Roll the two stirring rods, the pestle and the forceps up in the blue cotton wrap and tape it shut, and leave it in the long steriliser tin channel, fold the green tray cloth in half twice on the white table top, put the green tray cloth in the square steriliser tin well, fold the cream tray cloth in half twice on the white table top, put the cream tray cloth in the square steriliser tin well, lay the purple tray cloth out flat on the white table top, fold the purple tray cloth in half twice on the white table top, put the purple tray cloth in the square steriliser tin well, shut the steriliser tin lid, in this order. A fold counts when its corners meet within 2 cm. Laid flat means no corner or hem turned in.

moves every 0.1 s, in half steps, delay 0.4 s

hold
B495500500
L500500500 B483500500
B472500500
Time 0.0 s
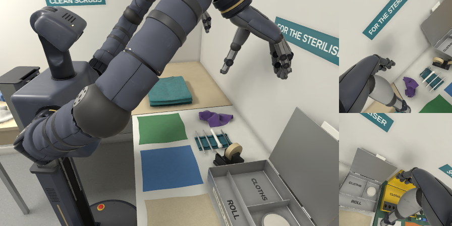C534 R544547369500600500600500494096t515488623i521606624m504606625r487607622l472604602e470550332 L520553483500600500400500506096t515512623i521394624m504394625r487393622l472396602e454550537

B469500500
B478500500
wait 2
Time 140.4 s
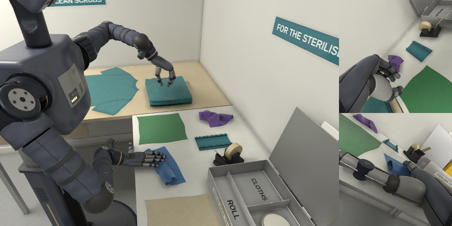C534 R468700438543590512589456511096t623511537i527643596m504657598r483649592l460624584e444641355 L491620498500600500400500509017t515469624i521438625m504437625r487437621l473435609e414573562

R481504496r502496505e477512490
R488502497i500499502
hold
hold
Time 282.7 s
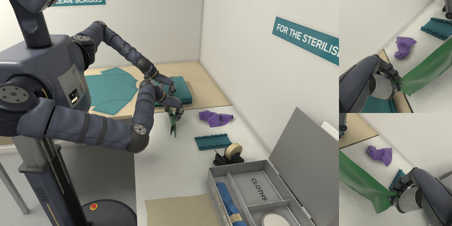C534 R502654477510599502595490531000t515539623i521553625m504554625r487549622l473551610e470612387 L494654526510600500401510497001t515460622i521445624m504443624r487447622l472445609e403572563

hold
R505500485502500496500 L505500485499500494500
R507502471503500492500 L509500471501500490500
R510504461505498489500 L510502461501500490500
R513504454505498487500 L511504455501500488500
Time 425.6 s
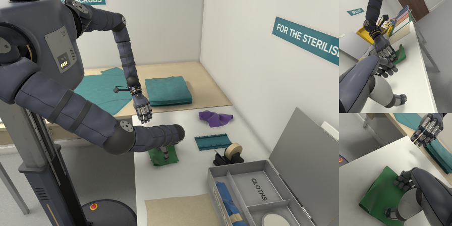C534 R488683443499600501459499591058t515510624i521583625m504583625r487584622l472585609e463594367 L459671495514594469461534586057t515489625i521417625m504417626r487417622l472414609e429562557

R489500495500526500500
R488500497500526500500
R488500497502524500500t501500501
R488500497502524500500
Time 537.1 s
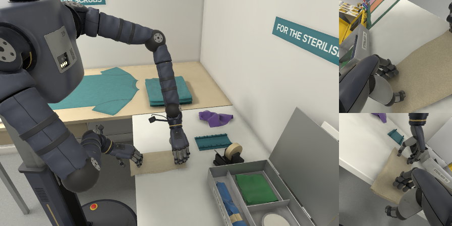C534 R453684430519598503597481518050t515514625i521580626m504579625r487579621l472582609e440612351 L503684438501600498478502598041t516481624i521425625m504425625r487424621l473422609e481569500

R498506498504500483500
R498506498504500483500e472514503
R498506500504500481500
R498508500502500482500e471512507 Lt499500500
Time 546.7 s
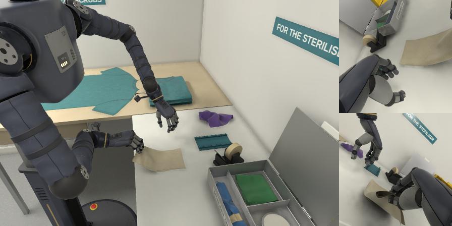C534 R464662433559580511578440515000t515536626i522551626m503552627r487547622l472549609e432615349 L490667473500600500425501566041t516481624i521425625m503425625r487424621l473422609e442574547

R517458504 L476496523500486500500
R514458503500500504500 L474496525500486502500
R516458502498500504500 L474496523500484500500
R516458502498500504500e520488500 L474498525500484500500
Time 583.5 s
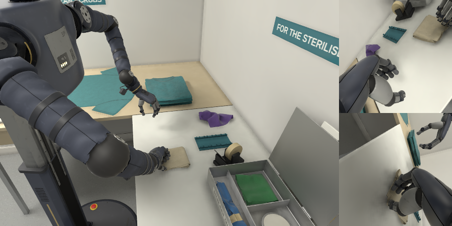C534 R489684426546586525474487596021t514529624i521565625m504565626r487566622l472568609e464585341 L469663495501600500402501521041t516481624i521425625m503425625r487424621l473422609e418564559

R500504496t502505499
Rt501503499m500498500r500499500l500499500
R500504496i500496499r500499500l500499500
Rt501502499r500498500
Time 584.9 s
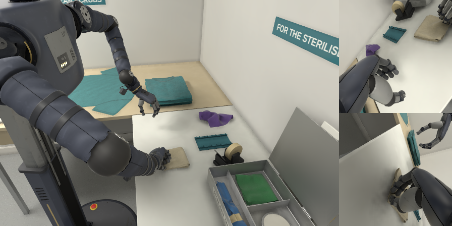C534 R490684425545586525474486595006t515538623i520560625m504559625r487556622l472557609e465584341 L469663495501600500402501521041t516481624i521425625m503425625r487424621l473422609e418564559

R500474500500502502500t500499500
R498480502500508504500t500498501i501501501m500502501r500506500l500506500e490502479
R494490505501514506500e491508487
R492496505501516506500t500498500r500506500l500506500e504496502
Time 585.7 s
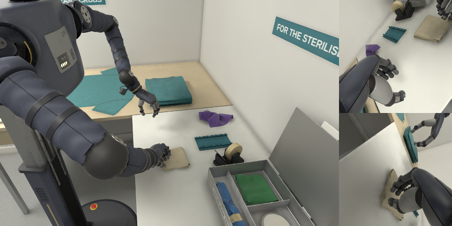C534 R489679426544587522482485597012t515533625i521560626m504560625r487560622l472562609e464583338 L469663495501600500402501521041t516481624i521425625m503425625r487424621l473422609e418564559

R492496503501518508500e500502502
R492496503501518506500e498504500
R492496503501516506500e496506500
R494498505501516508500e498504502
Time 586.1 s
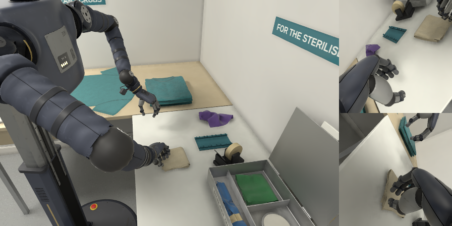C534 R487678427541590516495484599013t515533624i521560626m504561625r487562622l472564609e467580340 L469663496501600500402501521041t516481624i521425625m503425625r487424621l473422609e418564559

R494498505501518508500e498506502
R492496505501518508500e494510499
R492496503501518508500e496508500
R494496503501518506500e498504502
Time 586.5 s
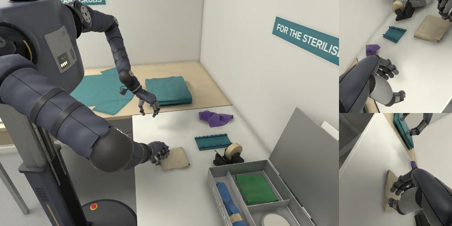C534 R486677427538592512509484598013t515532624i521560626m504561625r487562622l472564609e467581340 L469663495501600500402501521041t516481624i521425625m503425625r487424621l473422609e418564559

R494496505501516506500
R494498505501516508500
R492498505499518508500
R492496505499518508500
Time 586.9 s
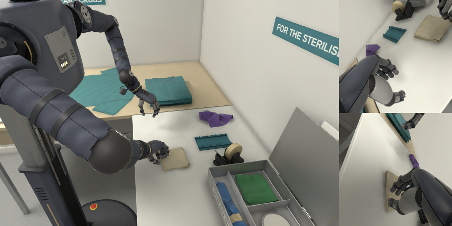C534 R484677428534594507524484596013t515532624i521560626m504561625r487562622l472564609e466582341 L469663495501600500402501521041t516481624i521425625m503425625r487424621l473422609e418564559

R494496503501516508500
R494496503501516508500
R494496503501518506500
R492496505501518506500
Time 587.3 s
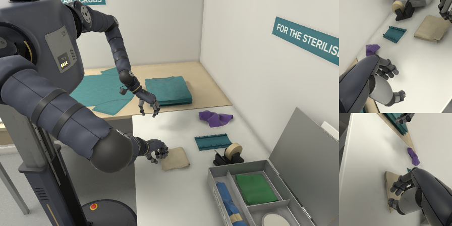C534 R482676429529596503537486592013t515532624i521560626m504561625r487562622l472564609e466583342 L469663495501600500402501521041t516481624i521425625m503425625r487424621l473422609e418564559

R492498505501518508500e501504510
R494498505501518508500
R494498503501516506500
R494498503501514506500
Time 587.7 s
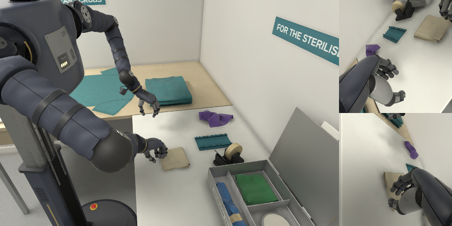C534 R481676429524597500550488586013t515532624i521560626m504561625r487562622l472564609e466584343 L469663495501600500402501521041t516481624i521425625m503425625r487424621l473422609e418564559

R496498502500510504500
R498498500500506502500
hold
hold
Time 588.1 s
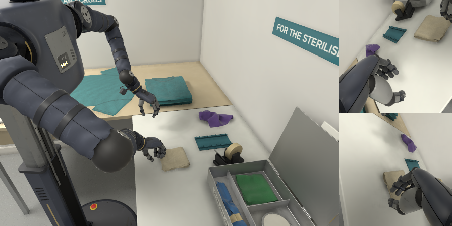C534 R479675430518598498561490578013t515532624i521560626m504561625r487562622l472564609e466585345 L469663495501600500402501521041t516481624i521425625m503425625r487424621l473422609e418564559

R502500502500496500500t500497501i500504500m500503500r500503500l500503500
R502500502500492502500t500489501i500512500m500512500r501510500l500510500
R504500504500492502500t500481500i500520500m500517500r500519500l498519500
R504500504502492502500t500475499i500525499m500521500r500525500l498524499
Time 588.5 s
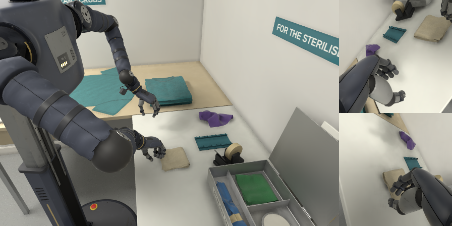C534 R479675430517599497565491576013t515532624i521560626m504561625r487562622l472564609e465586345 L469663495501600500402501521041t516481624i521425625m503425625r487424621l473422609e418564559

R502500504502492502500t500481499m500517500l500518499
R504502502500492502500m500512500l502509499
R504502502500490502500
R504500502502492500500l501501500
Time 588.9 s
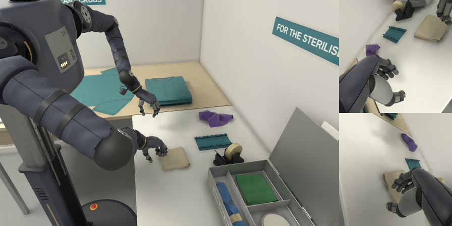C534 R480675431516599499561491579041t515519625i521575626m504574626r487575622l471578610e466585345 L469663495501600500402501521041t516481624i521425625m503425625r487424621l473422609e418564559

R504500504502492500500
R504500504500492502500
R504500504500492502500
R502500504502492502500
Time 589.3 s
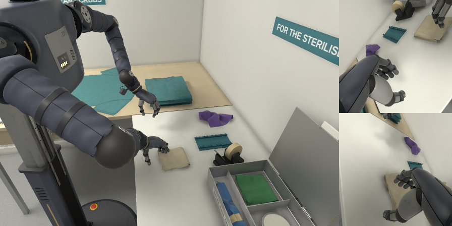C534 R481675431515599500555492583070t515504624i521589625m504589626r487590622l472591608e467583345 L469663495501600500402501521041t516481624i521425625m503425625r487424621l473422609e418564559

R504500502502492502500
R504500502500492502500e509488507
R504500502500492502500e511486509
R504502504500492502500
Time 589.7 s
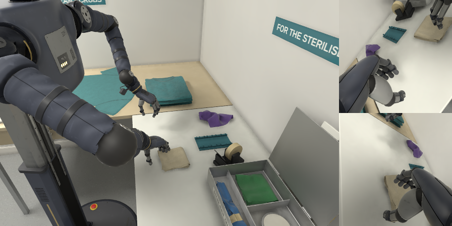C534 R481676432514599502550491586070t515504624i521589625m504589626r487590622l472592608e468582346 L469663495501600500402501521041t516481624i521425625m503425625r487424621l473422609e418564559

R504500504502492502500
R504500504502492502500
R504500502500492500500
R502500502500490500500
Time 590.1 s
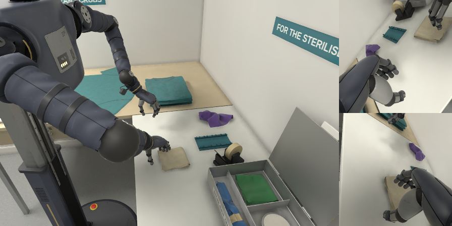C534 R482676433512599503545491589070t515504624i521589625m504589626r487590622l472592608e470580347 L469663495501600500402501521041t516481624i521425625m503425625r487424621l473422609e418564559

R502500504502490502500
R504500504502492502500
R504500504500492502500
R504502502500492502500
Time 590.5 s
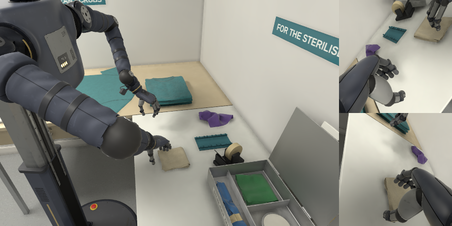C534 R483676434511599505539491592070t515504624i521589625m504589626r487590622l472592608e471578348 L469663495501600500402501521041t516481624i521425625m503425625r487424621l473422609e418564559

R504500502502492502500
R502500504502492502500
R502500502
hold
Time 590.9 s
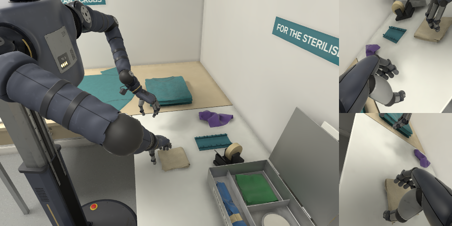C534 R484676435509599506533491594070t515504624i521589625m504589626r487590622l472592608e472577349 L469663495501600500402501521041t516481624i521425625m503425625r487424621l473422609e418564559

hold
R502500502500496500500
R504500502500492502500
R504500504500492502500
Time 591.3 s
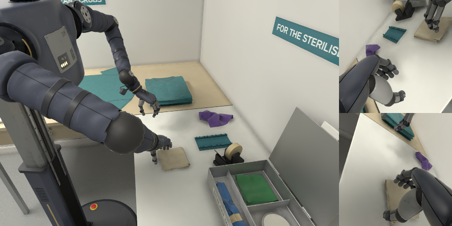C534 R484676435508599508529490595070t515504624i521589625m504589626r487590622l472592608e472576349 L469663495501600500402501521041t516481624i521425625m503425625r487424621l473422609e418564559

R504502504500492500500
R504502504502492502500
R504500502502492502500
R504500502500492502500
R504500504500492502500
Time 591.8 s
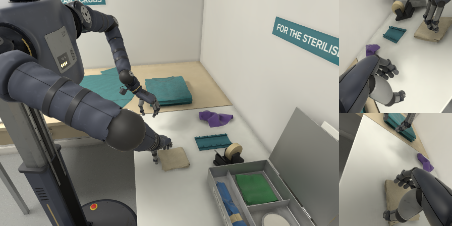C534 R485676435507599508525490596070t515504624i521589625m504589626r487590622l472592608e473575351 L469663495501600500402501521041t516481624i521425625m503425625r487424621l473422609e418564559

R504500504502492502500
R502500504502492502500
R502502502500492502500
R504502502500492500500
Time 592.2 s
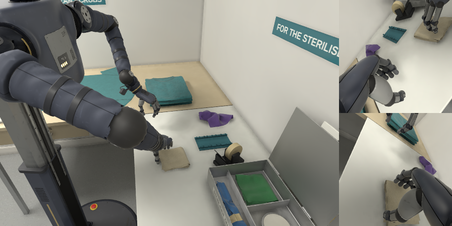C534 R486676436505599509519490598070t515504624i521589625m504589626r487590622l472592608e474574352 L469663495501600500402501521041t516481624i521425625m503425625r487424621l473422609e418564559

R504500504502492500500
R504500504502492502500
R504500504500492502500
R504502504500492502500
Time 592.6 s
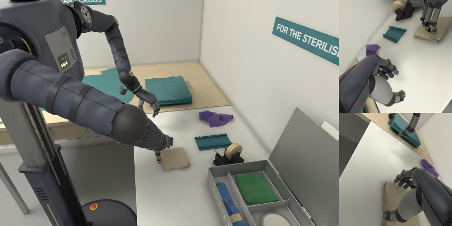C534 R487677437503599511513489599070t515504624i521589625m504589626r487590622l472592608e474574354 L469663495501600500402501521041t516481624i521425625m503425625r487424621l473422609e418564559

R504506504500492502500
R502510502500492500500
R500514500
R500516500
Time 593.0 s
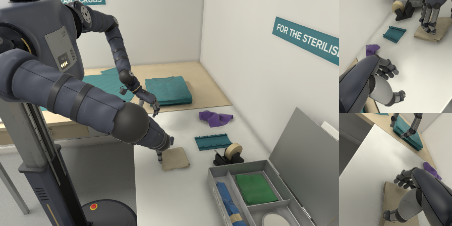C534 R488677438502599512507488599070t515504624i521589625m504589626r487590622l472592608e475574356 L469663495501600500402501521041t516481624i521425625m503425625r487424621l473422609e418564559

R500516500
R502514500
R500508500
hold
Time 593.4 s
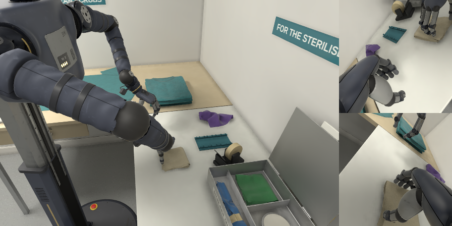C534 R488679438501599512501488599070t515504624i521589625m504589626r487590622l472592608e474575358 L469663495501600500402501521041t516481624i521425625m503425625r487424621l473422609e418564559

R500500500
hold
hold
R498502500
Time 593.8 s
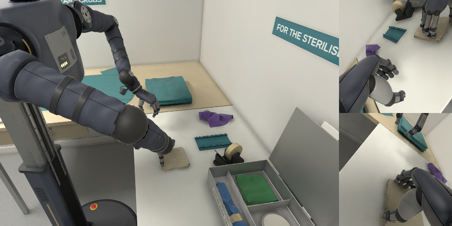C534 R488682438501599512502488599070t515504624i521589625m504589626r487590622l472592608e473578359 L469663495501600500402501521041t516481624i521425625m503425625r487424621l473422609e418564559

R498504500
R498506500
R498506498
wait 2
R500502500
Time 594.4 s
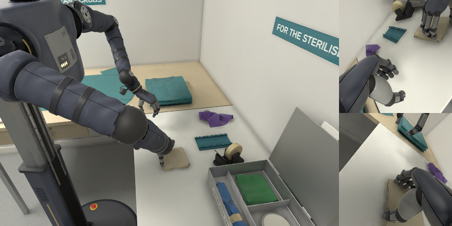C534 R488682438501599512502488599070t515504624i521589625m504589626r487590622l472592608e473578359 L469663495501600500402501521041t516481624i521425625m503425625r487424621l473422609e418564559

Rt501499501
hold
R500502496
hold
R501504494
R501504492
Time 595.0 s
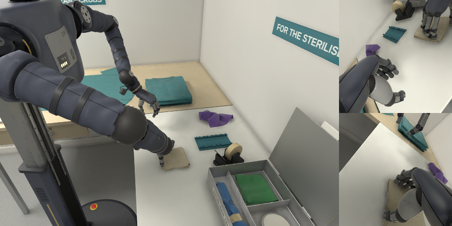C534 R488683438501599512502488599070t515504624i521589625m504589626r487590622l472592608e473579359 L469663495501600500402501521041t516481624i521425625m503425625r487424621l473422609e418564559

R501504492
R501504494t501498499
R501504494
R501504492t501497499
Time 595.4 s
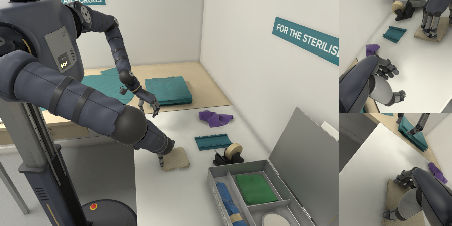C534 R488683438501599512502488599070t515505625i521589625m504589626r487590622l472592608e473578359 L469663495501600500402501521041t516481624i521425625m503425625r487424621l473422609e418564559

R501502492
R501502494502500502500
hold
R500502496t500498500
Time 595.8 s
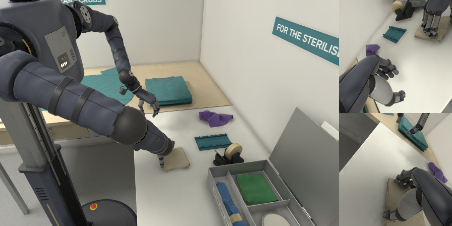C534 R488683437501599511501489599069t515505624i521589625m504589626r487590622l472592608e473578358 L469663495501600500402501521041t516481624i521425625m503425625r487424621l473422609e418564559

hold
hold
hold
R500504498500500498500
